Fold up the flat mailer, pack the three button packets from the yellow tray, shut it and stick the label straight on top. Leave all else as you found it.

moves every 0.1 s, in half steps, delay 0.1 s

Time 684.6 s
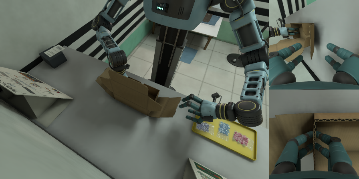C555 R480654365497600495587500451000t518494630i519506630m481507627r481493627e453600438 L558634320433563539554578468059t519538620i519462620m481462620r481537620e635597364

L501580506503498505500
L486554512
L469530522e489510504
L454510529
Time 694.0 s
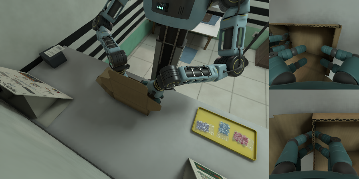C555 R480654365497600495587500451000t518493629i519506630m481506627r481494627e453599438 L516643345466592519580538455031t518523607i519475609m481475609r481523607e606603359

hold
Lt500505504r500505504
hold
Lt500505503r500505503
hold
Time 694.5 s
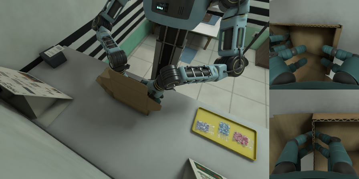C555 R480654365497600495587500451000t518493629i519506630m481506627r481494627e453600438 L516642345466592519580539455033t518525609i519475609m481475609r481525609e606603359

Rt500518490i500471480m500479487r500520488 L503510501
R503500501t500506497i500489494m500493496r500507496
R503492501t500499500i500501500m500501500r500499500
R502478499t500497500i500503500m500503500r500497500
R502460499t500496500i500505500m500505500r500496500
R500440500t500486500i500516500m500515502r500485502
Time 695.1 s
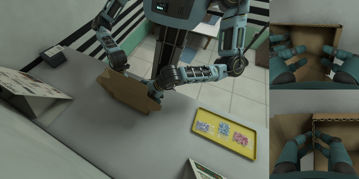C555 R480653365497600495587500451002t518490630i519509630m481509628r481491628e453599438 L516642345466592519580539455034t518525610i519475609m481475609r481525610e607603359

R501426502t500487501r500485503
R500414500501500497500i500510501m500509503r500491503
R500406500499500494500 L503508501
R498400501499500485500m500501501r500499500 L504498500r500503502
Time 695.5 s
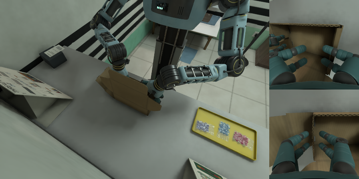C555 R480641365498600495587499451029t518477631i519522631m481522630r481478631e451596436 L516642345466592519580539455034t518525610i519475609m481475609r481525610e606603359

R497396504494498476500r500499500 L504486500
R496404505493498470500m500501500 L504474500
R497418506492498468500e473478517 L504466500t500501501m500501500r500501501
R497446506e479480511 L505472502t500496498i500504498m500504498r500495498
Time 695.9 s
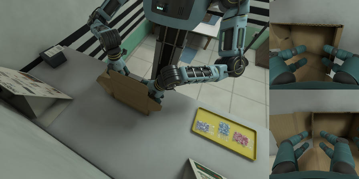C555 R480628365508599492587490451030t518477631i519523631m481522631r481477631e448594437 L516641344465592520580540455036t518528612i519475609m481475609r481527611e607603359

R500470504 L504482503t500498497i500499500m500499500r500498498
R501488502499500494500 Lt500497498i500504498m500504498r500495497
Lt500500499i500498501m500498501r500500499
hold
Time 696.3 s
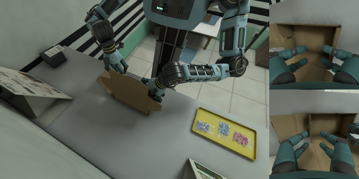C555 R480621365517598490585480452030t518477631i519523631m481523631r481477631e445591439 L517637345464591520580541455033t518525610i519477609m481477608r481524610e607602358

hold
hold
hold
R502500504
L503500501
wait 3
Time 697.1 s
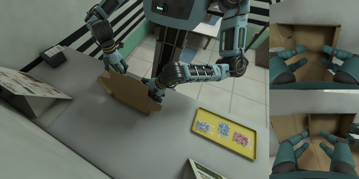C555 R480621365518598490585479452030t518477631i519523631m481523631r481477631e445591439 L517637344464591520580541455034t518525609i519475609m481475609r481524609e607602358

R499500503i500501500
Rt500494502i500507502m500506502r500493502
Rt500480504i500520504m500520504r500480504
R501500502t500468502i500534502m500534502r500466502
Rt500467499i500536498m500536498r500464498
Rt500476496i500526496m500526496r500474496
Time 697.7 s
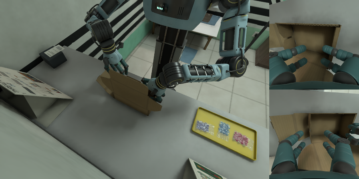C555 R480621365518598490585479452065t518458635i519540635m481540635r481460635e445591439 L517637344464591520580541455034t518525609i519475609m481475609r481524609e608602358

hold
Ri500506498
hold
R499498503499500498500t500505500i500495500m500494500r500506500 L501498502499500498500t500503503i500497503m500497503r500504503
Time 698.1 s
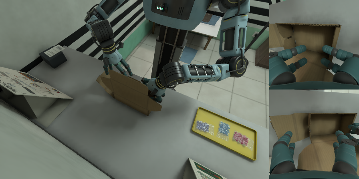C555 R480621365518598490585479452112t518435631i519565631m481565631r481435631e445591439 L517637344464591520580541455034t518525609i519475609m481475609r481524609e608602358

R488494511495500491500t500513500i500489500m500488500r500513500 L504498500495500491500t500505505i500495505m500494505r500506505
R472490520490500482500t500512500i500489500m500488500 L509498500490500482500i500495504
R456486528484500475500t500512500i500490500m500489500r500511500 L512496498487502473500
R445484537480500468500t500512497i500490499m500489499r500511498 L515496499483502464500
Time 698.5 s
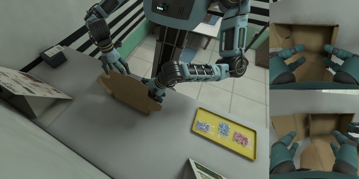C555 R478620366523597488584474453092t518447631i519555632m481554631r481446631e444591442 L518637344469593518581536454043t518530614i519471614m481470614r481530614e607602357

R434484543478502464500t500512492i500490499m500489495r500512494 L518496495481502460500
R426490547479502461500i500489493m500489489r500511489 L518496495479502457500
R414498551479502461500t500505492i500491491m500493491r500507491 L519498494479502457500
R407508555478500464500i500494491m500496493r500503494 L519500494480502459500e452470478
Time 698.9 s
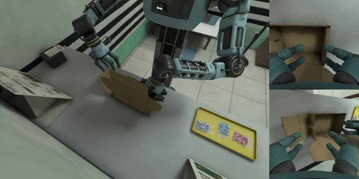C555 R467618373543587476575451457064t518461623i519541627m481540623r481461623e439590461 L521637343492599507586510450044t518530614i519470614m481470614r481530614e599598354

R402516558480500468500t500502499i500497500m500497500r500503500 L517516493483500464500e462470480
R404520557481500469500t500505499i500493501m500492500r500508499 L513536495485500472500e470480487
R416520550484500475500t500500499i500499497m500500499r500500499 L510560497490500482500
R433516541489500479500 L506574499
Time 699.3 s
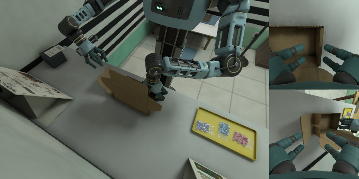C555 R453621381556576468566436462056t518464621i519536625m481535622r481466621e439588471 L523640342508600499586493450044t518530614i519470614m481470614r481530614e595595351

R460510526 L504582500498500496500
L504584500
R494502506 L503574501
L503562501
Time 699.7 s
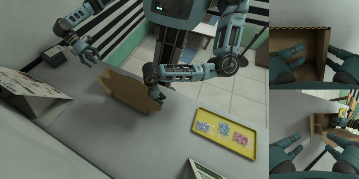C555 R447622385562571465561429465059t518462620i519538620m481538621r481462620e439587476 L523653341511599498586490450044t518530614i519470614m481470614r481530614e593597353

L503550501
L503540501
L503526501
hold
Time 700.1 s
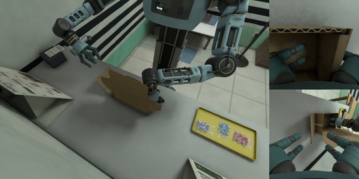C555 R446622385562571465562429465059t518462620i519538620m481538621r481462620e439587476 L523660341510599497586490450044t518530614i519470614m481471613r481530614e593599355

hold
hold
hold
Lm500498502
hold
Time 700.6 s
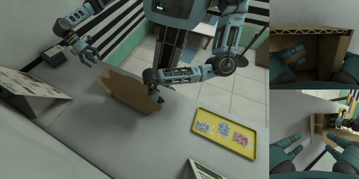C555 R446622385562571465562429465059t518462620i519538620m481538621r481462620e439587475 L523660341510599497586490450044t518530614i519470614m481471613r481530614e593599355

R503498496 Li500499501m500497502
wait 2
Lt500501500m500497503
hold
Lm500496503
hold
R502512499499500498500
R500532500 Lm500495503
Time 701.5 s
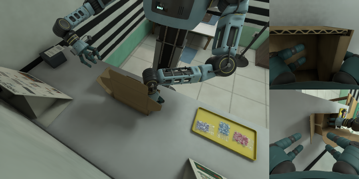C555 R447622385562571465562429465059t518462620i519538620m481538621r481462620e439587475 L523660341509600497586490450044t518530614i519470614m481471614r481530614e593599355

R500556500497500495500 Li500498501
R500576500496500493500
R500588500496500493500
R500594500494502494500 Lm500494504
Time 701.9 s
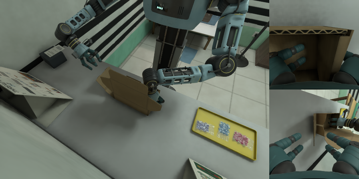C555 R446629385563569465560428466059t518462620i519538620m481538621r481462620e441590474 L523660341509600497586490450044t519530614i519470614m481471614r481530614e593599355

R500592500494502494500
R503588501496500493500
R511568494497500495500
R524542485
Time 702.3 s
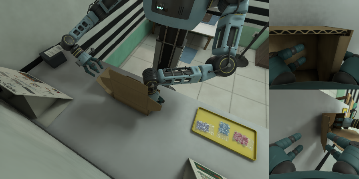C555 R446643385566565463557424468059t518462620i519538620m481538621r481462620e444596472 L523660341509600497586491450045t519530614i519470614m481471614r481530614e593599355

R541520475 Lm500493504
R556506469
R563500466
R564498463 Li500498501
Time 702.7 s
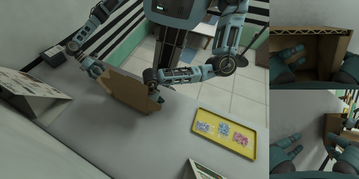C555 R452648381567564462556423468059t518462620i519538620m481538621r481462620e447599470 L523660341509600497586491450045t519530614i519470614m481471614r481530614e593599355

R566496462 Lm500492504
R566494462498500496500
R564490463496500493500
R563488466494500489500
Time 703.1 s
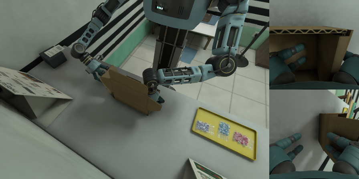C555 R462648376567564462555423469059t518462620i519538620m481538621r481462620e449602468 L523660341509600497586491450045t519530614i519470614m481471614r481530614e593599355

R562484467493500488500
R558478468494500489500 Lm500491505
R554476469
R550474471
